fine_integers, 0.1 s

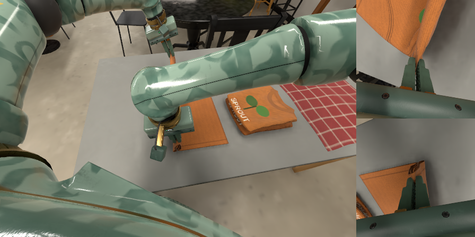R 331 98 76, 9 -14 -99, -48 86 -17, 3. L 669 268 107, 17 -26 -95, -47 83 -31, 4. Base. Camera 175 27 455, 49 21 -84, 39 -92 0
33125,9801,7613,-7691,29819,-2478,337,66932,26844,10679,-7657,29074,-4537,404,0,0,0

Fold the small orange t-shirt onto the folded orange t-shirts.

32819,10428,6964,-7803,29808,-2482,29,66519,27979,9500,-7779,29003,-4659,53,6,2,1
